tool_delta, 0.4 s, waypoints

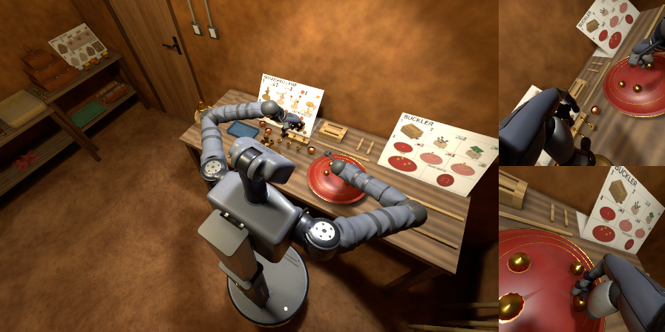R 370 1064 670, 0 100 4, 90 -2 44, 0, tips 12 50 115, 23 45 124, 7 57 127, -10 43 56, -22 41 51. L 105 854 807, 0 100 0, -90 0 -44, 29, tips 16 -17 107, 17 -77 108, 6 -44 74, -10 -40 66, -21 -39 60. Base. Camera 1165, -10 80 59, 99 12 0

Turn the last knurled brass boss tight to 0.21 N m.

R497494499501498500551t503457508i503532504m500518498r500498509l500499505 L502502499501500501500t500501500i500500500m500500500r500500500l500500500 B500500500
